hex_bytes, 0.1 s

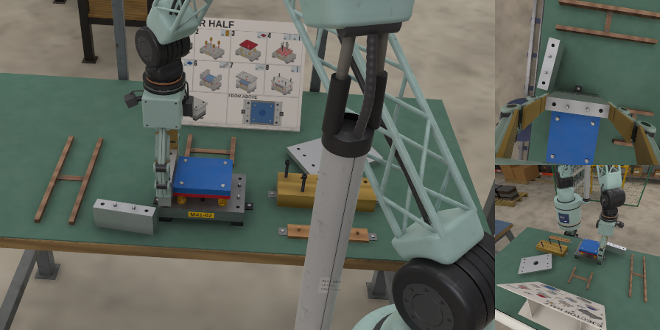R -138 971 1174, 1 100 0, 3 0 100, 140. Base. Camera 1069, 3 63 78, 100 -5 0

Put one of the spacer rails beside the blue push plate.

7FF802829800800800461800800800
